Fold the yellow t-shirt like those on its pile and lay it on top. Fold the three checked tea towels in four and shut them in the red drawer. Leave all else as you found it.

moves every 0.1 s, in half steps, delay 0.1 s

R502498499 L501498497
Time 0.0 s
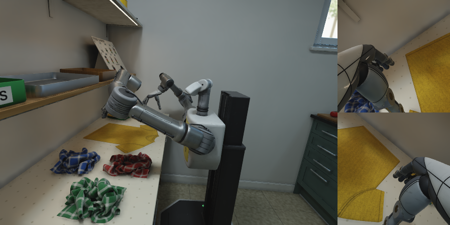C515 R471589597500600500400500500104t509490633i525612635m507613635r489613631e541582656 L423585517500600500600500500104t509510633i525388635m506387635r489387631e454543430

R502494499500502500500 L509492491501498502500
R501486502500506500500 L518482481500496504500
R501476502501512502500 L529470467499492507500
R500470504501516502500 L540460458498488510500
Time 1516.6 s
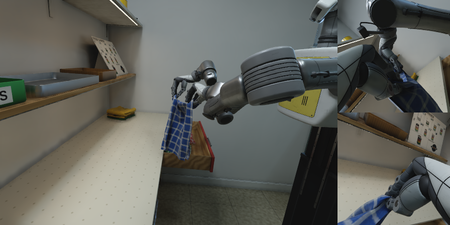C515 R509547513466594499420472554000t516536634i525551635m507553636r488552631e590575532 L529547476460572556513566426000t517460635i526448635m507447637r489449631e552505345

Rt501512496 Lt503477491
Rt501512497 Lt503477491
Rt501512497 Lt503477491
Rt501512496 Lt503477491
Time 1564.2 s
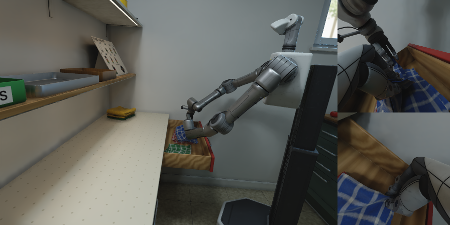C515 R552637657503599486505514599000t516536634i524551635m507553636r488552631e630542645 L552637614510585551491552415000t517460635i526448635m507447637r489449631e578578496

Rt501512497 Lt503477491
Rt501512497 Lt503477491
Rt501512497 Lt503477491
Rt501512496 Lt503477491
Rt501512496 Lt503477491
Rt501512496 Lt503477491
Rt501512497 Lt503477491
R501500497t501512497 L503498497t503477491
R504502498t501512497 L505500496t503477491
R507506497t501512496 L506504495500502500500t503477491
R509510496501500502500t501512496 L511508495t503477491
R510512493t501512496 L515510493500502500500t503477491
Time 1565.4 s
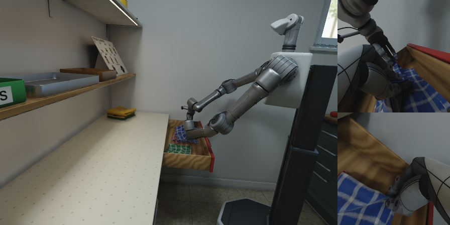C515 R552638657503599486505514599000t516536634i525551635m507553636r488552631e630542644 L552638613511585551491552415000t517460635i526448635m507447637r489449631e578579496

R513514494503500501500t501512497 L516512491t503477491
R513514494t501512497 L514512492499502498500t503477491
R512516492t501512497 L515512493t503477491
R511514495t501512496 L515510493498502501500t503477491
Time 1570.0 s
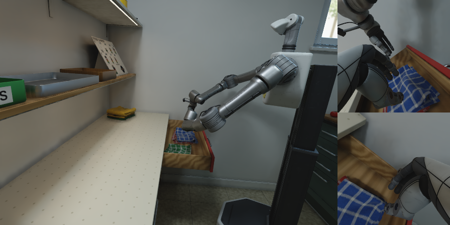C515 R553619654502599486503514599030t515527634i525574636m507574636r488574631e634533652 L551621595507591541490541409036t514475634i525423636m506423635r489423631e558567471

R489460490497498499500 L491466491490498502500
R487460491 L492468493491498504500
R487462491498500501500 L494470496493498503500
R489468490497498499500 L495472498492498501500
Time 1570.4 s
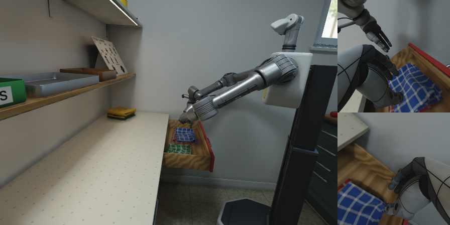C515 R550611652503599484502516599030t515527634i525574636m507574636r488574631e632529653 L549615593504594535491535407036t514475634i525423636m506423635r489423631e547553471

R492474493 L497478497494500501500
R496482495498500501500 L498484496496500502500
R498490496
R501494497
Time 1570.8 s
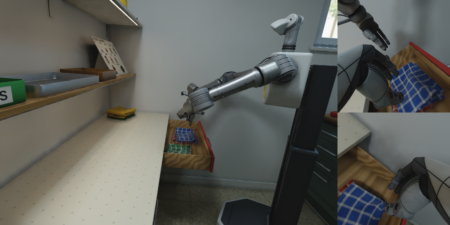C515 R548606651503598483501517598030t515527634i525574636m507574636r488574631e631526653 L547611593503595532491532406036t514475634i525423636m506423635r489423631e541544473

L502496499
L502496499
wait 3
L503498501
hold
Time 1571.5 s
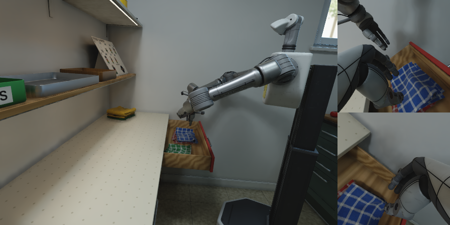C515 R548606651503598483501517598030t515527634i525574636m507574636r488574631e631526653 L547611593503595531491532406036t514475634i525423636m506423635r489423631e541543473

hold
hold
R501498488503494501500t500498500i500502500m500502500r500503500 L498494481498500501500
R501498478503488501500t499494500i500506500m500506500r500506500 L491492465
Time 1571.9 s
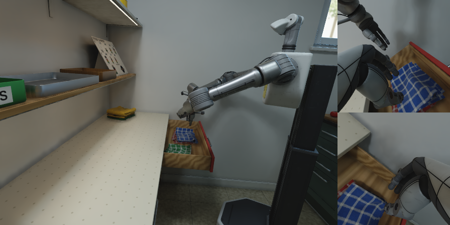C515 R548606651503598483501517599030t515527634i525574636m507574636r488574631e631526653 L547611593503595531491531405036t514475634i525423636m506423635r489423631e541543473

R501498464503482501500t499491500i500509500m500509500r500509500e495496498 L483488448496498502500
R502498455503476503500t498490500i500511500m500511500r500510500 L481486434496498500500
R502496451506474504500t498489500i500511500m500511500r500511500 L478484427496498500500
R502498446506472504500t498489500i500511500m500511500r500511500 L476488423496498500500
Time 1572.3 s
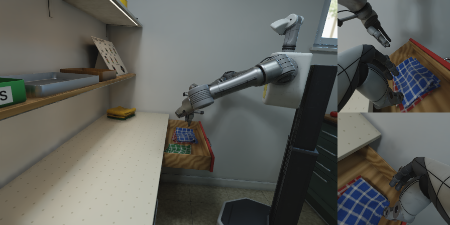C515 R548606643504599486485514598051t513517634i525585636m507585636r488585631e631525653 L543609581502596529492529405036t514475634i525423636m506423635r489423631e539538464

R500500443503470503500 L471488423494498501500
R502500442503470503500 L472490425493496499500
R501498445503470503500e490500493 L474490428494498501500
R503500444503470503500e490500493 L474492428494498501500
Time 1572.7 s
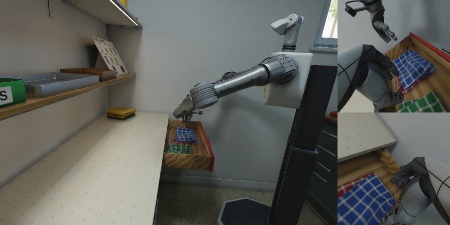C515 R548606631504600491464510593069t512508634i525594636m507594636r488594631e631527653 L537607564501597525494525403036t514475634i525423636m506423635r489423631e539534450

R502500442504472505500e490504492 L473494431496498500500
R501500440504472505500 L474496433496498500500
R499500441503470503500 L475498435496496500500
R499502441503470503500 L473500435496494500500
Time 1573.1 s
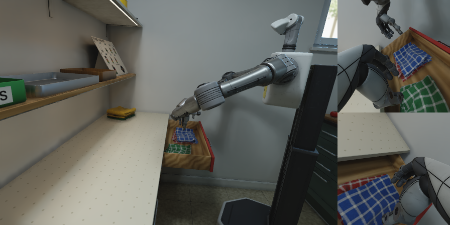C515 R548606619503600496444505583069t512508634i525594636m507594636r488594631e630527652 L531606549500598522496522402036t514475634i525423636m506423635r489423631e543532437

R497502440502470504500 L472500438496494500500
R496506438501470502500e483504486 L474500439496496500500
R496510438501470502500e479504483 L474502439496496500500
R492510438502470504500e478506481 L473504442498494501500
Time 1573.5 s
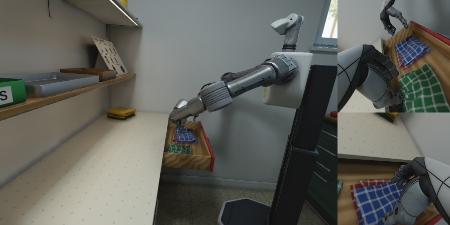C515 R546608606502600498427503568069t512508634i525594636m507594636r488594631e627528649 L524606535500598519500519402036t514475634i525423636m506423635r489423631e547530427

R489510437500470504500 L474506444498494501500
R489514437500470504500 L474506444497494499500
R489516437502472504500 L473506446497494499500
R486518436502472504500e473512470 L473508446496494500500
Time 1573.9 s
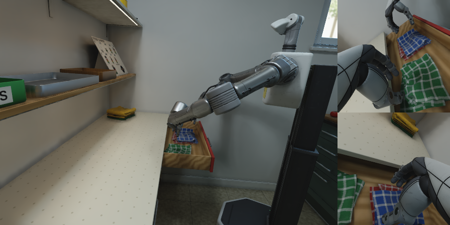C515 R544611592500600500413500550069t512508634i525594636m507594636r488594631e622531645 L518608523500598517504517402036t514475634i525423636m506423635r489423631e551530419

R485518434501470502500 L474510448496494502500
R485518434499470503500 L476510452496496502500
R488518440500474504500 L476510458498496501500
R488516450500478504500e479510472 L482510464497496499500
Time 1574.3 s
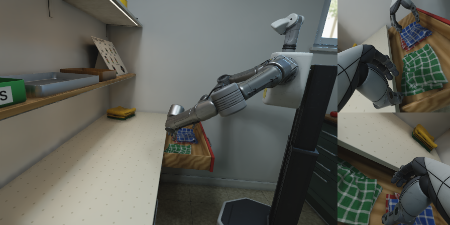C515 R540615578498600501404498529070t512508634i525594636m507594636r488594631e617534638 L512610511499599515507515401036t514475634i525423636m506423635r489423631e555530414

R492510462499482503500e481504478 L488506473498496501500
R495506474501488502500 L492504482
R499502487501494502500 L497502493498498501500
hold
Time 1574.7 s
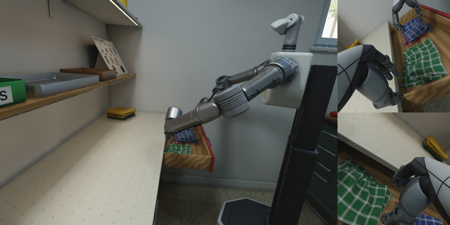C515 R538618570497600502402496518070t512508634i525594636m507594636r488594631e613535633 L509612506498599514510514402036t514475634i525423636m506423635r489423631e557531412

R503498501 L503496501
hold
hold
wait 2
R503500503 L502498504
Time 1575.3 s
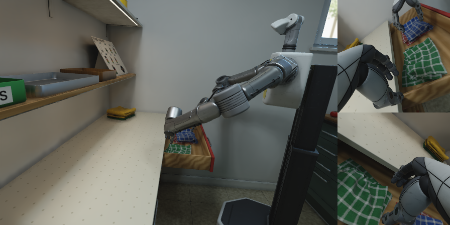C515 R538618570496600501402496518070t512508634i525594636m507594636r488594631e613536633 L509612506498599514510514401036t514475634i525423636m506423635r489423631e557531412

hold
hold
hold
Ri500501500m500499500
Rt499496500i498505500m499487496r500493499
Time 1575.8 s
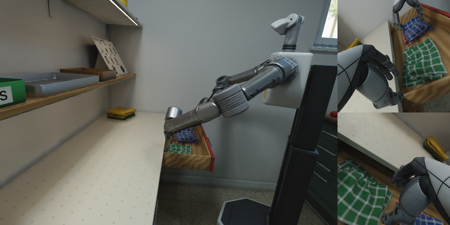C515 R538618570496600501402496518070t512508634i525594636m507594636r488594631e613536633 L509612506498599514510514401036t514475634i525423636m506423635r489423631e556531412

Rt498489500i495512500m499463478r499470489
Rt497485499i493515499m500458458r500452463
Rt498487498i494512498m501471456r501460446
Rt499492499i498506499m501490470r502482455
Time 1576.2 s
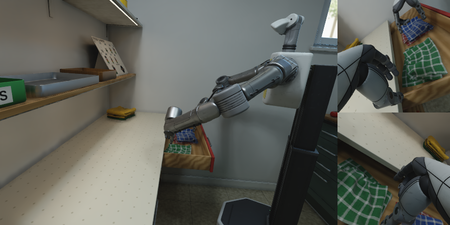C515 R538618570496600501402496518069t509495634i519609635m506552602r488551606e613536633 L509612506498599514510514401036t514475634i525423636m506423635r489423631e556531412

Ri498502499
Rm500499494
Ri499500500r500500498
Rm500500498
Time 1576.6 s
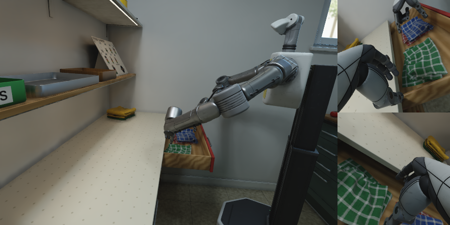C515 R538618570496600501402496518074t509490633i516612634m507547581r489543572e613536633 L509612506498599514510514401036t514475634i525423636m506423635r489423631e556531412

Rt500503501i500496501
R501498493t501507501i500490501 L502492495
R498498481t502510501i500488501 L503484488
R496500467499498498500t502510500i500489500 L502476481
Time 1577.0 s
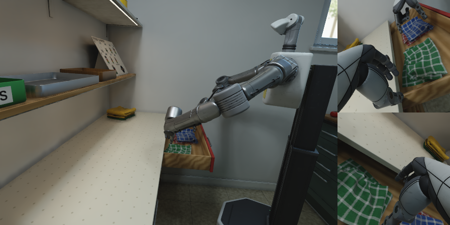C515 R537618569496600501402496518065t509495634i516604635m507547580r489543571e613536633 L509611505498599514510514401036t514475634i525423636m506423635r489423631e557531412

R493502455t502509500i500490500 L502470475498500501500
R490506450t502509500i500490500e475510459 L503468472
R488510449500498500500t502510500i500495500e475510454 L502466471497500499500
R488512449t502509500i500495500e477514454 L504468474e508484488
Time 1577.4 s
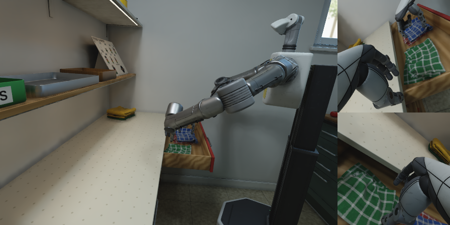C515 R535619559498600501401497517046t511507634i516591635m507547580r489543571e609538626 L509605500498599513510513401036t514475634i525423636m506423635r489423631e558525408

R487514451498498501500t500502500i500495500e481516454 L503472477497500499500
R486516456497498499500i500499500 L502476479
R485516458t500501500i500499500 L502478486
R484520461500498500500t500502500i500497500 L502484490
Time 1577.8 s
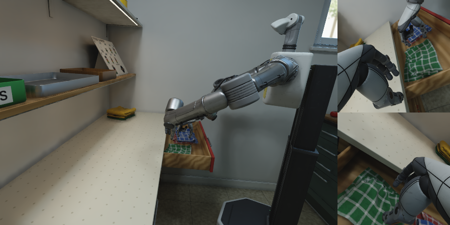C515 R532623548499600500401499515040t512511634i516588635m507547580r489543571e604541616 L508600495499599511510511401036t514475634i525423636m506423635r489423631e560521404

R483522464t500498500i499500500 L502486495497502499500
R483526468500498500500t500499500i500501500 L503488497
R481530469t500501500e488514450 L503488497500500500500
R480536472498498501500 L503490497
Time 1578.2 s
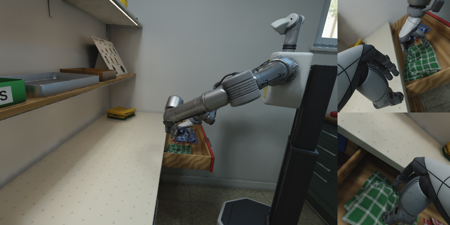C515 R527629541500600500401500514039t512511634i516587635m507547580r489543571e602545606 L508598493499599510510510401036t514475634i525423636m506423635r489423631e560518403

R479540472 L503492497
R481540478500498500500t500501500 L504494498
R484536483 L503494501
R488530488
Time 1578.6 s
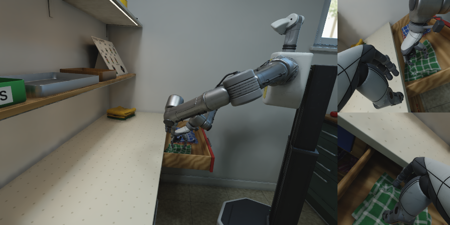C515 R522638535501600500401501512038t512514634i516588635m507547580r489543571e601549595 L508596492499599511510511401036t514475634i525423636m506423635r489423631e561517402

R492522493
R497512497
R500502500
hold
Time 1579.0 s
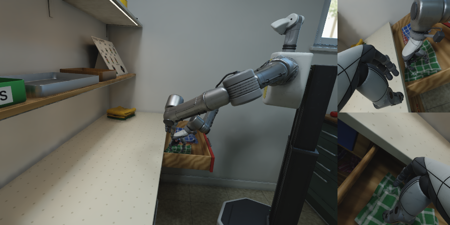C515 R520642533500600500401500512037t513514634i516588635m507547580r489543571e602553589 L508596492499599511510511401036t514475634i525423636m506423635r489423631e561517402

hold
R500502500
R497508499
R495514498
R494516501
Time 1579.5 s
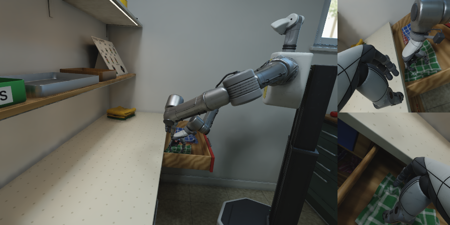C515 R520643533500600500401500512037t513514634i516588635m507547580r489543571e602554587 L508596492499599511510511401036t514475634i525423636m506423635r489423631e561517402

R496520500500500500500
R498522501
R501520502
R503516501e503506477
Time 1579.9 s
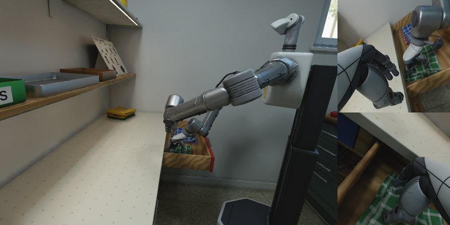C515 R518648533501600500401501512037t513514634i516588635m507547580r489543571e604556582 L508596492499599511510511401036t514475634i525423636m506423635r489423631e561517402

R503512501
R503508501
hold
hold
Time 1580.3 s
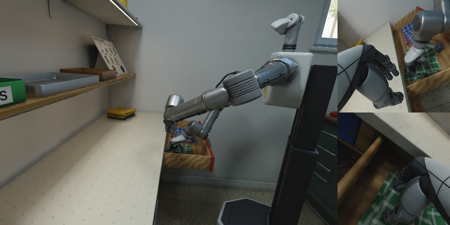C515 R518652533500600500401500512037t513514634i516588635m507547580r489543571e604557579 L508596492499599511510511401036t514475634i525423636m506423635r489423631e561517402

hold
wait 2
R503500501
R503502501
R504504500
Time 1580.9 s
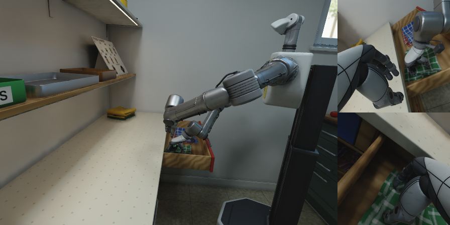C515 R518652533500600500401500512037t513514634i516588635m507547580r489543571e604558579 L508596492499599511510511401036t514475634i525423636m506423635r489423631e561517402

R504504500
R503502501
R503502501
R504504500
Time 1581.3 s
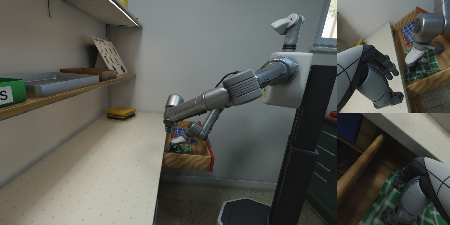C515 R518653533500600500401500513037t513514634i516588635m507547580r489543571e605558578 L508596492499599511510511401036t514475634i525423636m506423635r489423631e561517402

R504502500
R503502501
R503502501
R503502501
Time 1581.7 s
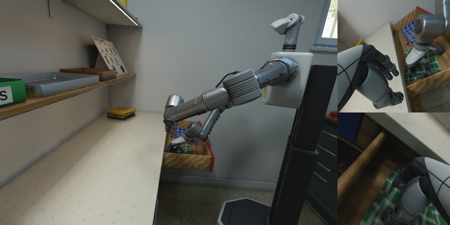C515 R518655532500600500401500512037t513514634i516588635m507547580r489543571e606559576 L508596492499599511510511401036t514475634i525423636m506423635r489423631e561517402

R503504503t500501500i500496500
R503504503t500506499i500492499m500500498r500501498
R503496501t501510499i501488499m500500496r500500497
R504496500t501510499r500500497
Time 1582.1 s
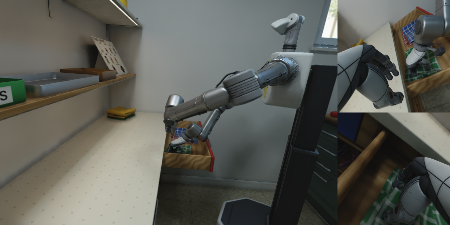C515 R518655532500600500401500512033t513515634i516583635m507547579r489544570e606560575 L509596492499599511510511401036t514475634i525423636m506423635r489423631e561517402

Rt500509499i500492499m500500497r500500497
R503498503t500508499i500493499m500500497r500500497
Rt500507499i500494499m500500497r500500497
Rt500507500i501494500m500500497r500501497
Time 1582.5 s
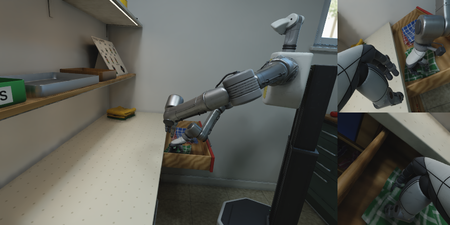C515 R518655533500600500401500512017t515527633i517572634m507547574r489543566e606560576 L508596492499599511510511401036t514475634i525423636m506423635r489423631e561517402

Rt500504500i500496500m500500497r500501497
Rt500502500m500500497r500501497
Rt499501500m500501498r500501498
hold
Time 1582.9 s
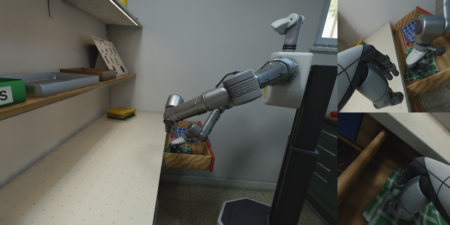C515 R518655533500600500401500512010t515531633i517567634m507547570r489545562e606560576 L508596492499599511510511401036t514475634i525423636m506423635r489423631e561517402

Rt499499501i499501501m500500501r500501501
Rt498494501i499508502m500500502r500499503
Rt497484501i499519502m500500505r500499506
Rt497479500i500523500m500498506r500498507
Rt497481500i500520500m500499508r500499506
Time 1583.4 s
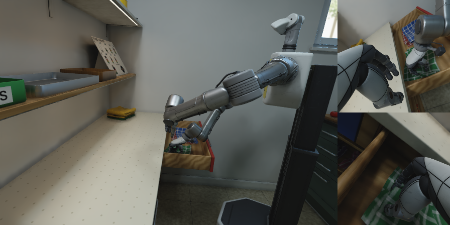C515 R518655533500600500401500512026t514522634i516580636m507547573r489544566e606560576 L508596492499599511510511401036t514475634i525423636m506423635r489423631e561517402

Rt498486499i500513499m500500506
R504498500t499491499i500504499
Ri500499500
Rt500501500
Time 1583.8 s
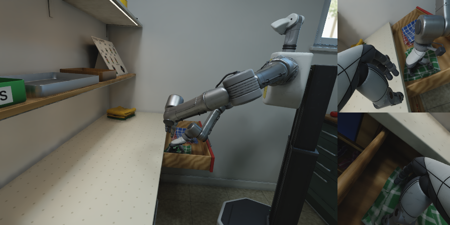C515 R518655532500600500401500512051t511504633i516596635m507547580r489543571e606560576 L508596492499599511510511401036t514475634i525423636m506423635r489423631e561517402

Rt500509501i500494501m500500499r500500499
R503500501t501515500i501490500m500500496r500500497
Rt501518500i501486500
R505502502t501513499m500500496r500500497
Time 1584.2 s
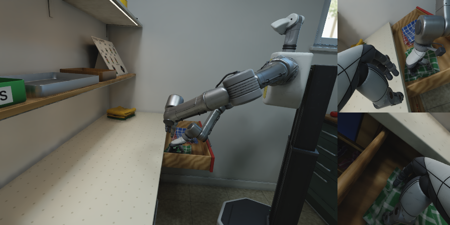C515 R518655532500600500401500512038t512513634i517588636m507547578r489543569e606560575 L508596492499599511510511401036t514475634i525423636m506423635r489423631e561517402

Rt500509499i500493499m500500497r500500497
R503500503t500505500i500496499m500500497r500500497
R503500501t500502500m500500497r500500497
Rr500501498
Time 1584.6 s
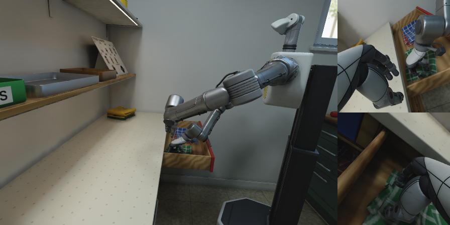C515 R518655533500600500401500512025t514522633i517579635m507547574r489543565e606560575 L508596492499599511510511401036t514475634i525423636m506423635r489423631e561517402

Rm500501500r500501500
Ri499500500m500500502r500501502
Rm500500503r500500503
Ri500501501m500500503r500500503
Rt500500501m500500503
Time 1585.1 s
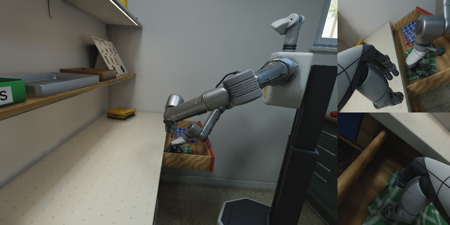C515 R518655532500600500401500512025t514522633i516579635m507547574r489544566e606560575 L508596492499599511510511401036t514475634i525423636m506423635r489423631e561517402

Rr500499502
Ri500501500
Rt498491501i499509501m500500501r500500502
Rt496477501i499523501m500500502r500500502
Rt496473500i500526500m500500503r500500502
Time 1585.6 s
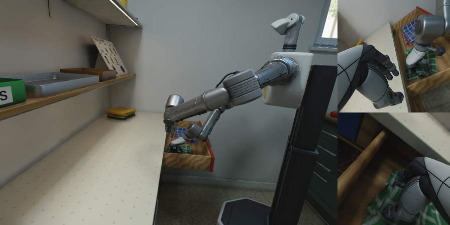C515 R518655532500600500401500512027t514522634i516582636m507547577r489544569e606560575 L508596492499599511510511401036t514475634i525423636m506423635r489423631e561517402

Rt496472497i501525497
R505502502t497479495i501517495r500500501
Rt498485495
Rt499491496i500502499
